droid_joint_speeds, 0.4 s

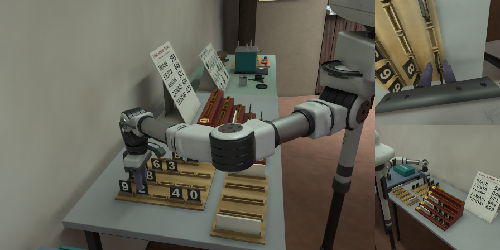R joints -36 89 96 86 91 84 143, 809 -67 63, 0 0 -100, 23 97 0, 26. Torso joints 637. Base. Camera 627 780 664, 3 -90 -43, -100 -1 -4

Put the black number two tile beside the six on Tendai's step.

[0.00, -0.01, 0.01, -0.01, 0.01, -0.02, 0.00, 0.86, 0.000, 0.000, 0.000, 0.000]
